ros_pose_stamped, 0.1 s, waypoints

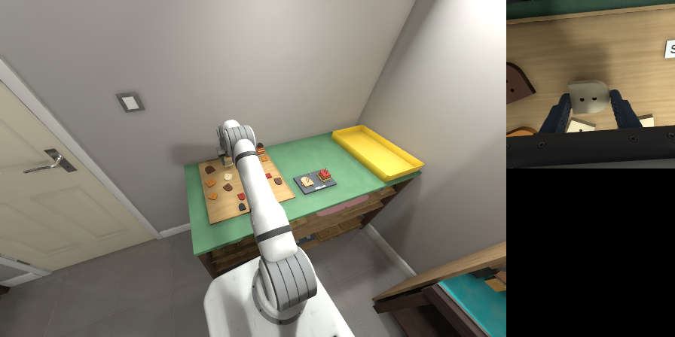R 772 -72 853, 0 0 -100, -8 -100 0, 52. Base. Head -25 45. Camera -2 116 1578, 64 -30 -71, -42 -91 0
pose: {position: {x: 0.7717, y: -0.0718, z: 0.8530}, orientation: {x: 0.999, y: -0.040, z: 0.001, w: 0.000}}
gripper: {position: 0.0520}
base: {forward: 0.0000, left: 0.0000, turn_left: 0.000}
head: {pan: -0.434, tilt: 0.785}

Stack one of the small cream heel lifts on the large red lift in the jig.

pose: {position: {x: 0.7171, y: -0.1482, z: 0.8699}, orientation: {x: 0.997, y: 0.075, z: 0.002, w: 0.001}}
gripper: {position: 0.0443}
base: {forward: 0.0007, left: 0.0000, turn_left: 0.000}
head: {pan: -0.449, tilt: 0.787}
